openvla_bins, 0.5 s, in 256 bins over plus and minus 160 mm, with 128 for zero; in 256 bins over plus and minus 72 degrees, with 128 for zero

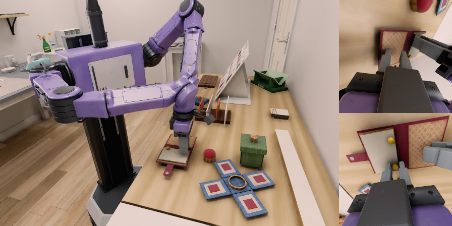R 53 121 734, 5 88 47, 26 -47 84, 21. L 49 83 815, -13 98 -17, -25 -20 -95, 25. Base. Camera 1303, -5 -88 -47

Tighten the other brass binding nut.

129 131 129 124 62 92 56 128 128 128 128 128 128 71 128 128 128
